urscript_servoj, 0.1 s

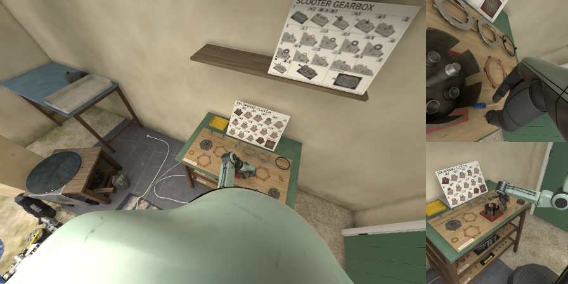R joints -16 4 85 -42 -85 53, 493 -27 69, -23 -26 -94, 74 -67 0, 9, tips 20 37 149, 21 76 151, 8 52 90, -13 48 80. Torso joints 829. Base. Camera 53 20 986, 53 25 -81, 43 -90 0
servoj([-0.2726, 0.0636, 1.4810, -0.7250, -1.4816, 0.9190])
rq_move(236)
set_thumb([0.020, 0.037, 0.149])
set_index([0.021, 0.076, 0.151])
set_middle([0.008, 0.052, 0.090])
set_ring([-0.013, 0.048, 0.080])
set_torso([0.829])
set_base([0.000, 0.000, 0.0000])

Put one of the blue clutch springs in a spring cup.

servoj([-0.2725, 0.0649, 1.4759, -0.7252, -1.4789, 0.9219])
rq_move(235)
set_ring([-0.013, 0.048, 0.079])
set_base([0.000, 0.000, 0.0001])
